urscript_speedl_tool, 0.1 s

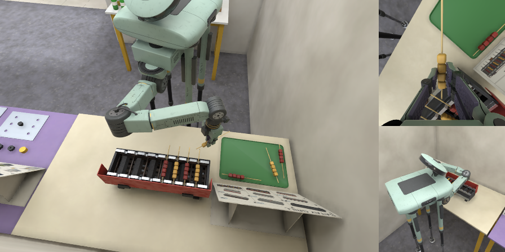R 113 817 468, 1 100 0, 51 0 -86, 18. Base. Camera 985, 2 83 56, 100 -2 0

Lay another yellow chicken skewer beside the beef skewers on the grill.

speedl(in_tool([-0.266, -0.060, -0.011, -0.03, -0.01, -0.86]), a=5)
rq_move(225)
set_base([0.000, 0.000, 0.00])
